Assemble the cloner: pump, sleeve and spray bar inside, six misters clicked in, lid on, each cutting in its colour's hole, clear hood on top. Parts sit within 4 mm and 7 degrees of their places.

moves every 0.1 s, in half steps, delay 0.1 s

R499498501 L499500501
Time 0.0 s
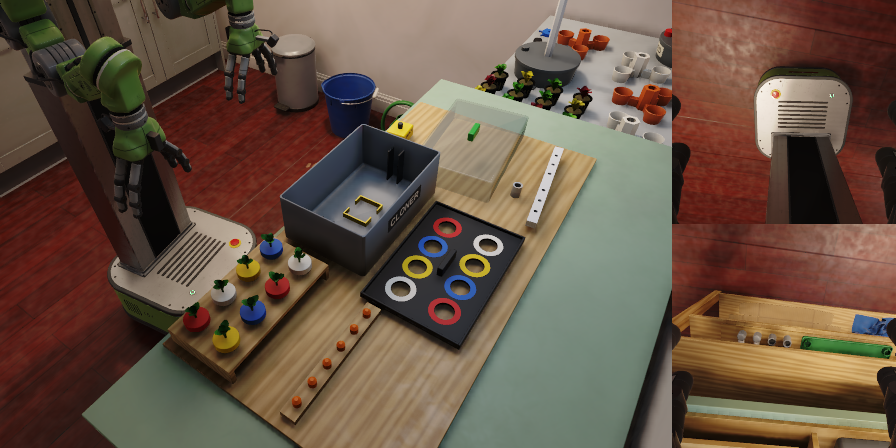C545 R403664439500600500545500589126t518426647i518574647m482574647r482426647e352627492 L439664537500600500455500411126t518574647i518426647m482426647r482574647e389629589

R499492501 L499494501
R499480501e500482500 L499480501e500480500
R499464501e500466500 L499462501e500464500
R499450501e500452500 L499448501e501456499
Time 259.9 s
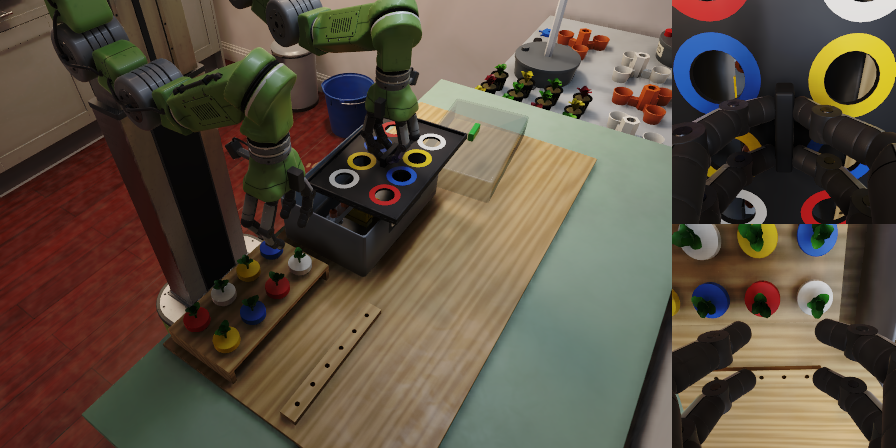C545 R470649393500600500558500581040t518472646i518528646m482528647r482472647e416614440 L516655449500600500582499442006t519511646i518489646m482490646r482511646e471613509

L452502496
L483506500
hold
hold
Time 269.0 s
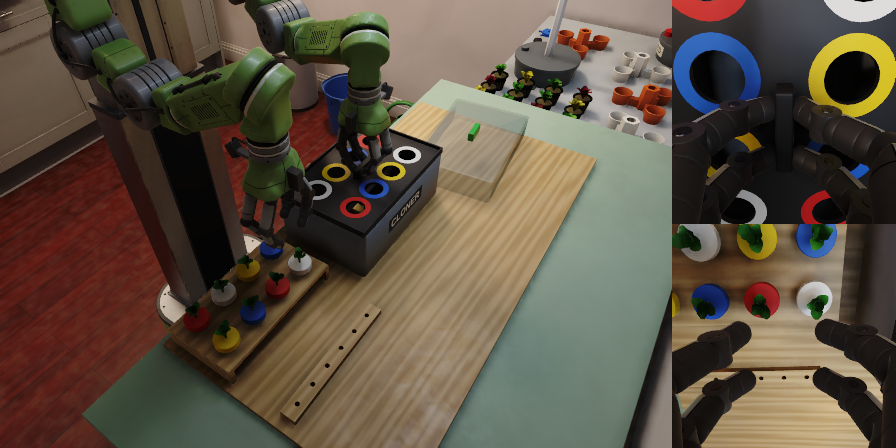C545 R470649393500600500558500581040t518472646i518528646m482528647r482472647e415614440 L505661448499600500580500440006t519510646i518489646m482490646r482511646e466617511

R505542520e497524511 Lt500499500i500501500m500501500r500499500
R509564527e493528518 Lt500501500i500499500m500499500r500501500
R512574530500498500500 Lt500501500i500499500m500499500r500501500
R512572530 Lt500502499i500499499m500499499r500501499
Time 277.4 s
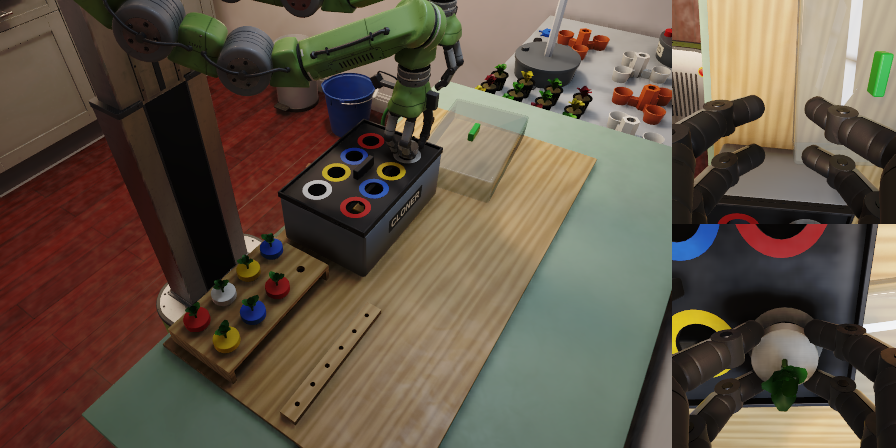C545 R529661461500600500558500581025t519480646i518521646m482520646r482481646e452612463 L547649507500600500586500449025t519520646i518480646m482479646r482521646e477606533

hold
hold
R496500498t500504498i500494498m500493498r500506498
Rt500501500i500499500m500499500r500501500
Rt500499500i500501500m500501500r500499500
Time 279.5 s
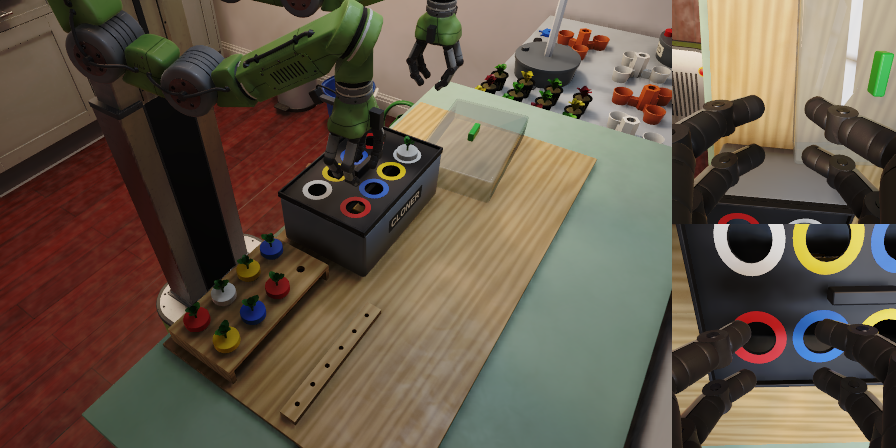C545 R499648427501600501558499582040t519472646i518528646m482528647r482472646e430614450 L547649507500600500586500449025t519520646i518480646m482479646r482521646e477606533

R424524418
R427532420
R430540423
R432548426
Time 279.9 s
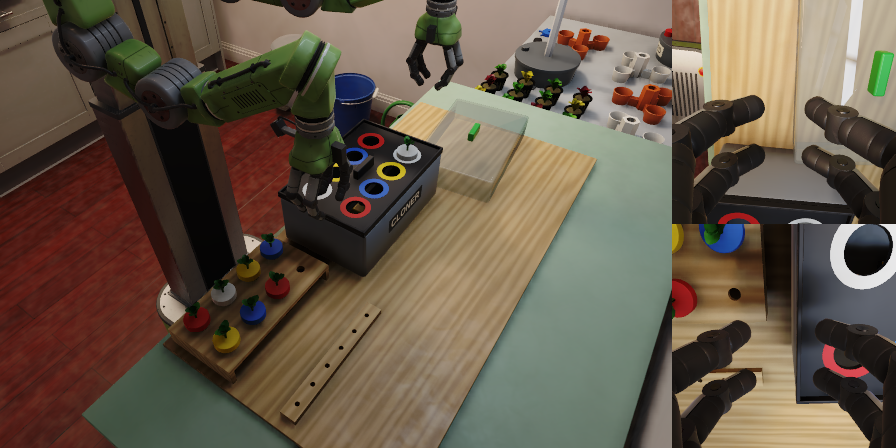C545 R484653410501600500558499582040t519472646i518528646m482528647r482472646e421618445 L547648507500600500586500449025t519520646i518480646m482479646r482521646e477606533

R435554429
R435556432
R438558435
R457560455
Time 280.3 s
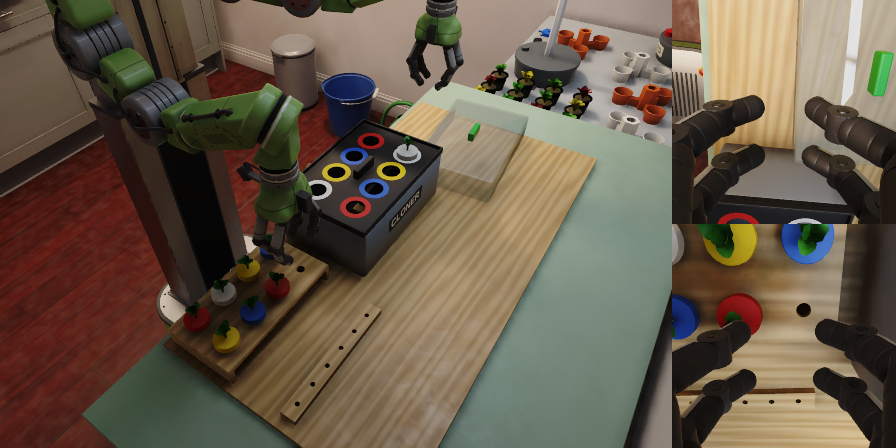C545 R471664395500600501558499582040t519472646i518528646m482528647r482472646e414625442 L547648507500600500586500449025t519520646i518480646m482479646r482521646e477606533

R478560477
R492550494
R499536501
R498524504
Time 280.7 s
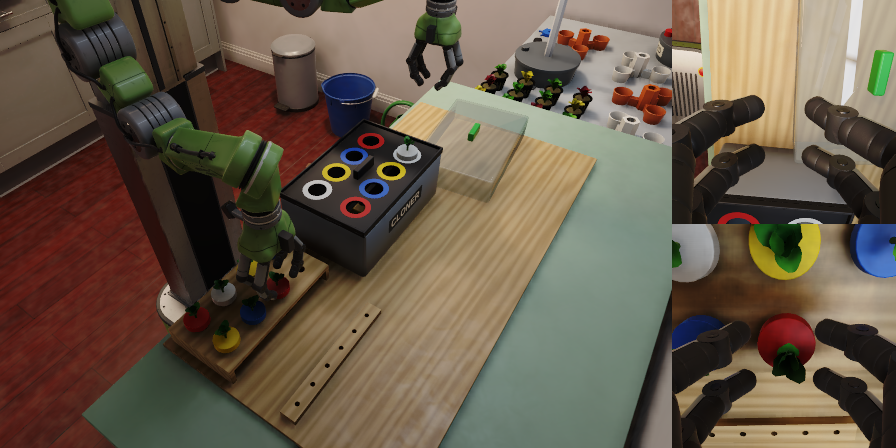C545 R465676388500600500558499582040t519472646i518528646m482528647r482472646e411630441 L547648507500600500586500449025t519520646i518480646m482479646r482521646e477606533

R500516503
R499508501
hold
hold
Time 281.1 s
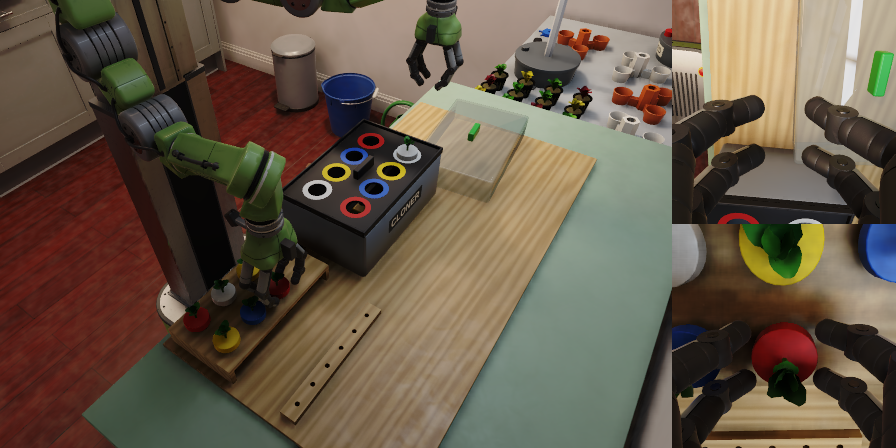C545 R465681389500600500558500582040t519472646i518528646m482528647r482472646e410632442 L547648507500600500586500449025t519520646i518480646m482479646r482521646e477606533

hold
hold
hold
R500498503
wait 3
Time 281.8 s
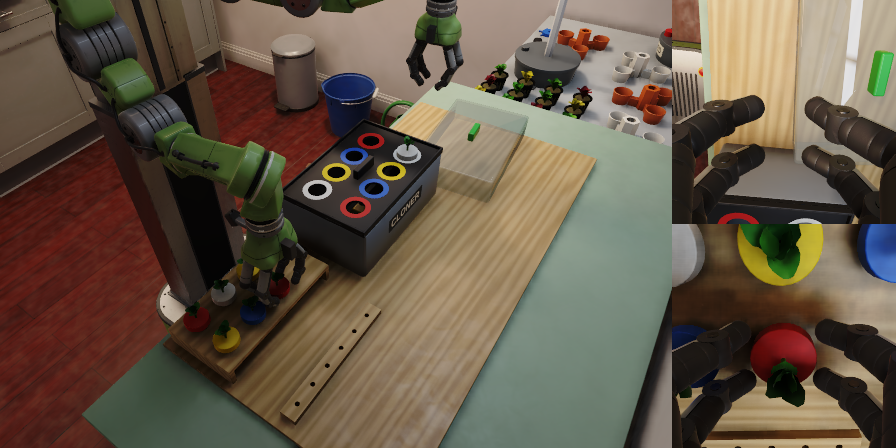C545 R465681389500600500558500582040t519472646i518528646m482528647r482472646e410632442 L547648507500600500586500449025t519520646i518480646m482479646r482521646e477606533

Rt500504500i500496500m500495500r500505500
R499500501
Rt500504500i500496500m500495500r500505500
Rt500504500i500496500m500495500r500505500
Rt500504500i500496500m500495500r500505500
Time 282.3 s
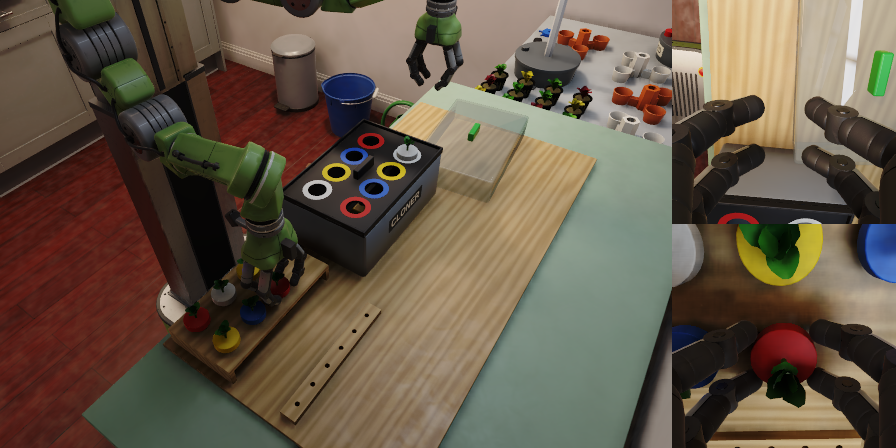C545 R465681389500600500558500582032t519476646i518524646m482523647r482477646e410632442 L547648507500600500586500449025t519520646i518480646m482479646r482521646e477606533

R499494501t500504500i500496500m500495500r500505500
R499472501t500501500i500499500m500498499r500502499
R501444507t500504498i500493498m500493497r500507497
R512426527t500507497i500488496m500488495r500512495
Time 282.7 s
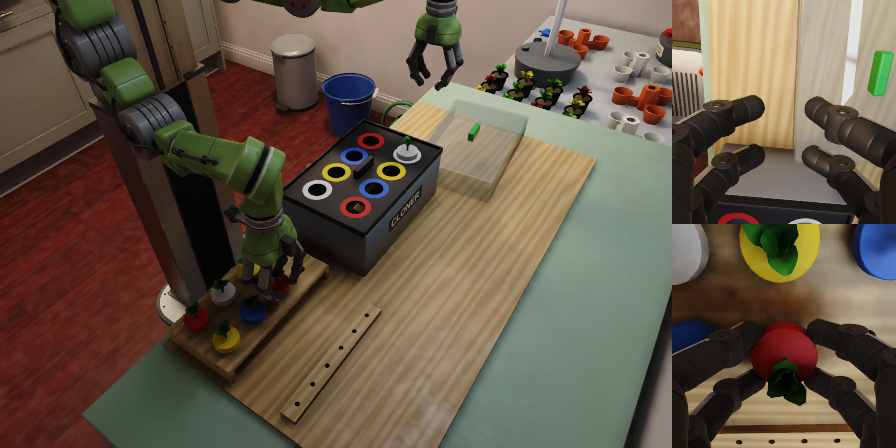C545 R465677389500600500558500582028t519478647i518522647m482521647r482479647e410631442 L547648507500600500586500449025t519520646i518480646m482479646r482521646e477606533

R524422549t500509497i500487496m500487496r500513496
R534426567
R539434576
R542440582t499507498
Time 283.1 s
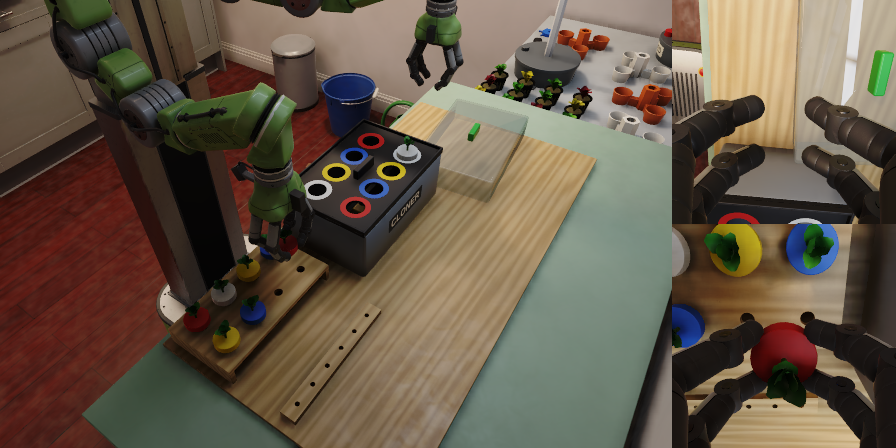C545 R471662400501600499558500582025t519480646i518521646m482519646r482481646e412626444 L547648507500600500586500449025t519520646i518480646m482479646r482521646e477606533

R543444583
R543452586
R545462590
R547474593t500506498i500491497m500490497r500510497
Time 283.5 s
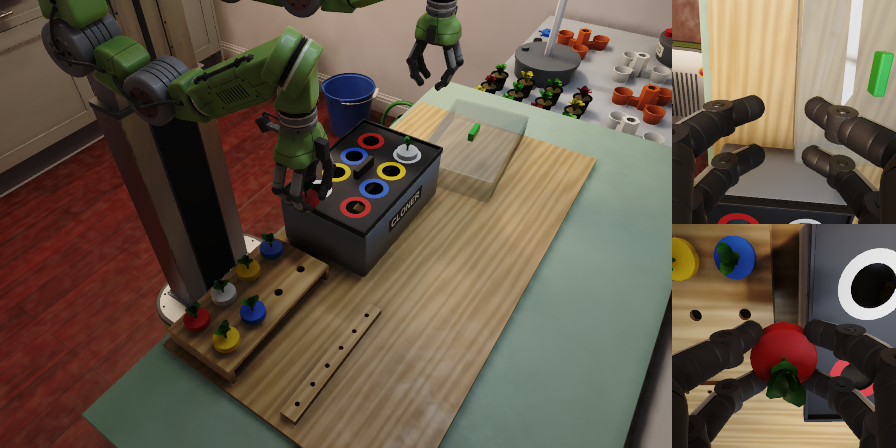C545 R480651417500600499558501582025t519480646i518521646m482519646r482481646e416618449 L547649507500600500586500449025t519520646i518480646m482479646r482521646e477606533

R549484595t500505498i500492497m500492497r500509497
R549492595t500506498i500490497m500490497r500510497
R549498595t500507497i500489496m500489496r500511496
R550500596i500488496m500488496r500512496
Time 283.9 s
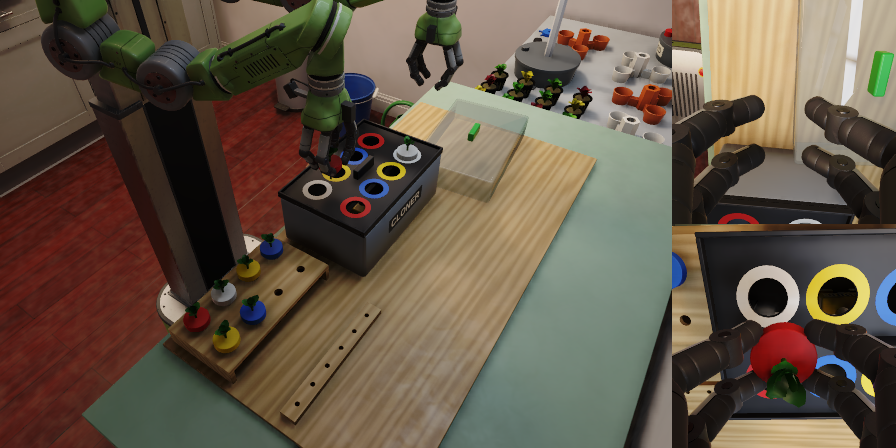C545 R491648437500600499558501582025t519480646i518521646m482519646r482480646e421613455 L547649507500600500586500449025t519520646i518480646m482479646r482521646e477606533

R549502597
R547502596t499507498
R547502593
R549502595
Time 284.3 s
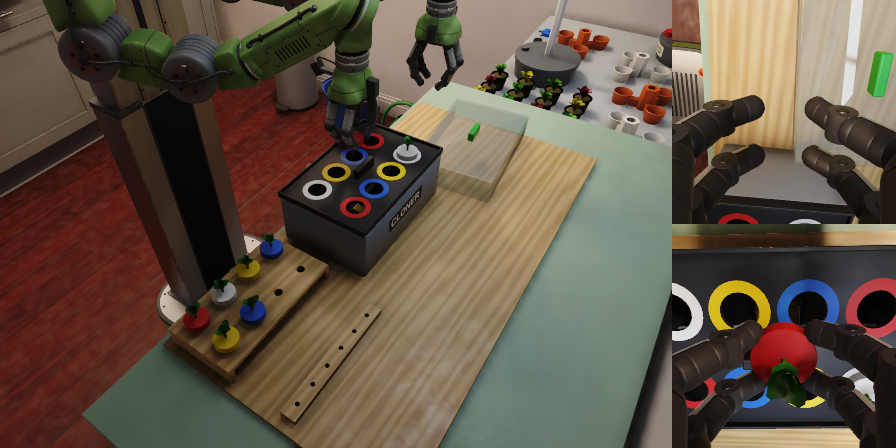C545 R502649457500600499558501582025t519480646i518521646m482519646r482481646e429614461 L547649507500600500586500449025t519520646i518480646m482479646r482521646e477606533

R546506592501502499500
R531524564
R515542533
R503544509
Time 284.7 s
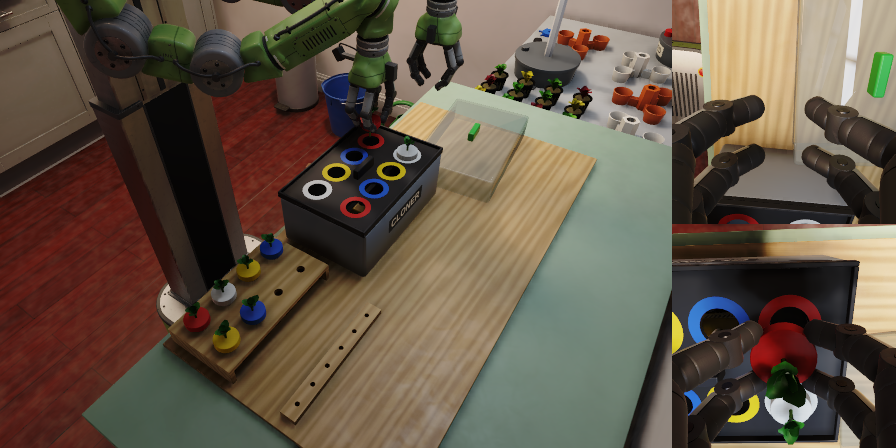C545 R511653474499600499558501581025t519480646i518521646m482519646r482481646e438615468 L547649508500600500586500449025t519520646i518480646m482479646r482521646e477606533

R497534500
R494526497
R496520498
R499516499
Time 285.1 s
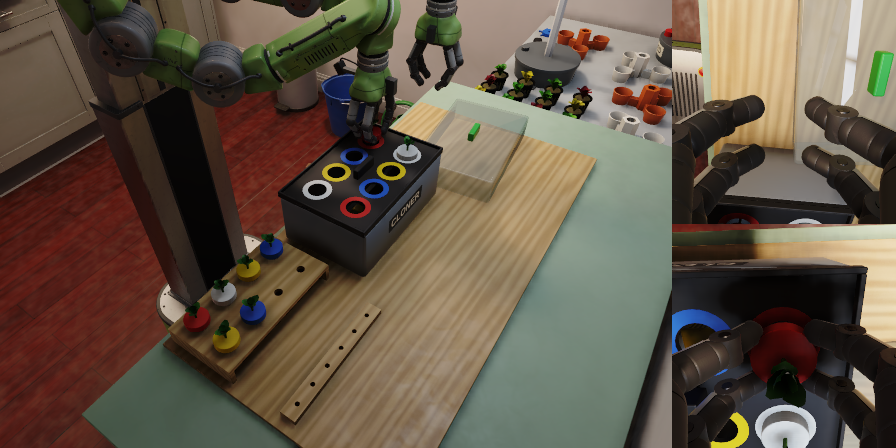C545 R511660474500600500558500581025t519480646i518521646m482519646r482481646e438621468 L547648507500600500586500449025t519520646i518480646m482479646r482521646e477606533

R499510499
R497504500
hold
hold
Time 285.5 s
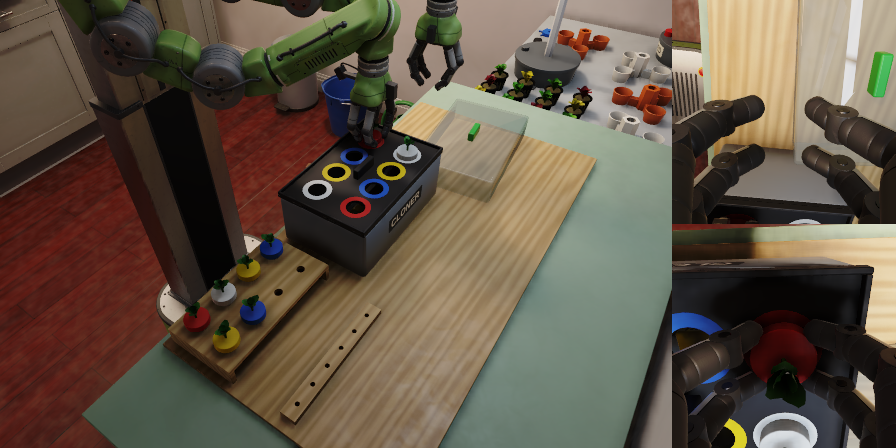C545 R511662474500600500558500581025t519480646i518520646m482519646r482480646e437622468 L547649508500600500586500449025t519520646i518480646m482479646r482521646e477606533

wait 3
R494498497
hold
Re493458498
hold
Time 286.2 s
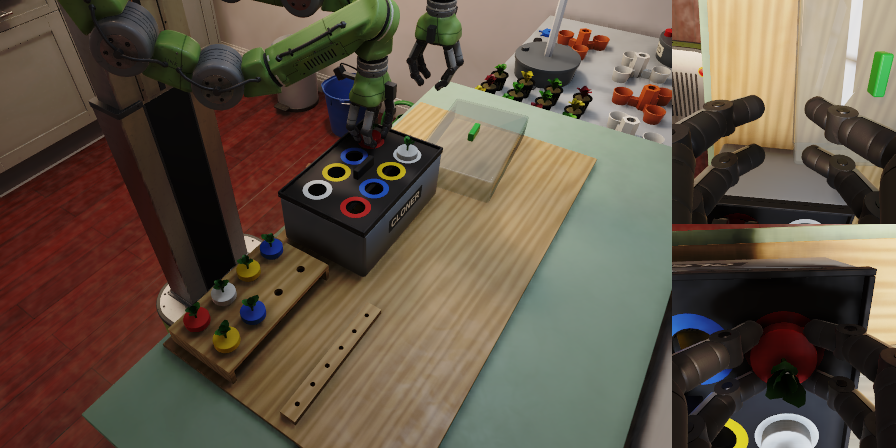C545 R511662474500600500558500581025t519480646i518520646m482519646r482480646e437622468 L547649507500600500586500449025t519520646i518480646m482479646r482521646e477606533

hold
R497500500t500504499i500494498m500494498r500506498
R497502500t500501500i500499500m500499500r500501500
Rt500499500i500501500m500501500r500499500
Rt500498500i500501500m500502500r500499500
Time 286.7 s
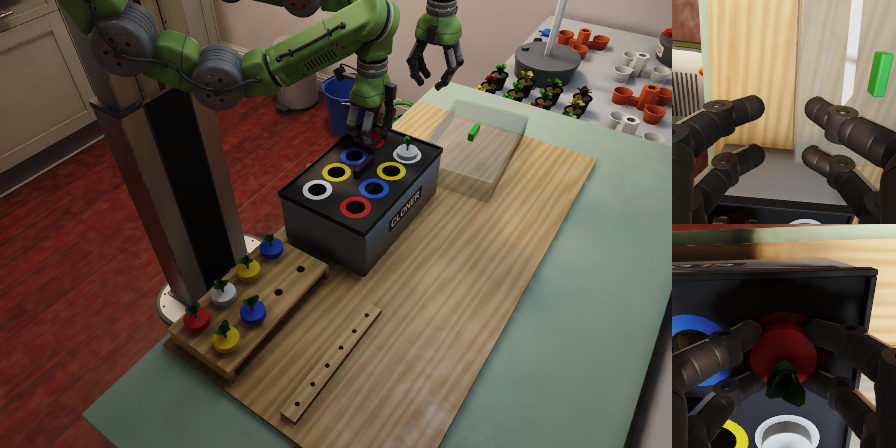C545 R511662474500600500558500581027t519479646i518522646m482520646r482480646e437623468 L547649507500600500586500449025t519520646i518480646m482479646r482521646e477606533

Rt500498500i500502500m500502500r500498500
R497494500t500497500i500503500m500503500r500497500
R497470500t500495500i500505500m500507500r500493500
R496444496
